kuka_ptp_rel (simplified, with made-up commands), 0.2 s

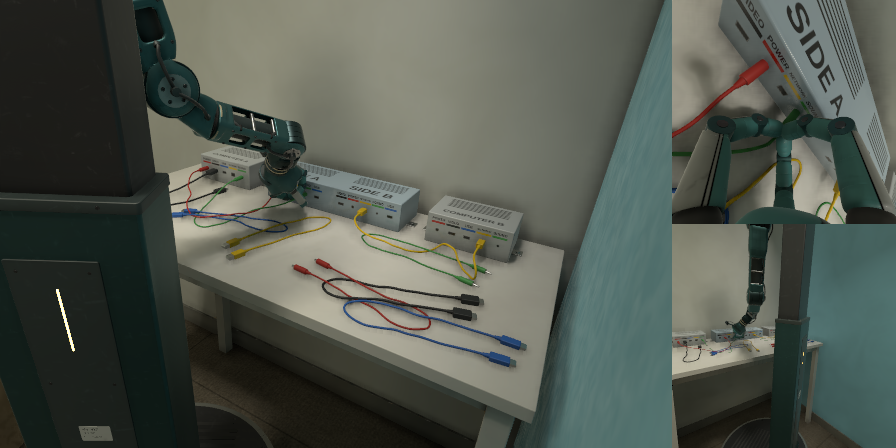R joints 56 7 65 43 -73 11, 404 -278 37, 59 -37 -72, -19 -93 32, 0, tips 0 -9 137, 5 3 136, -8 5 138. Torso joints 840. Base. Camera -635 -320 454, 90 -5 -43, -3 -100 5

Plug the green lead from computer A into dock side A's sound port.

GRIP(5.0)
SET_thumb({thumb_x 0.0, thumb_y -1.5, thumb_z 1.4})
SET_index({index_x 2.4, index_y 1.4, index_z 3.1})
SET_middle({middle_x -2.7, middle_y 1.8, middle_z 3.2})
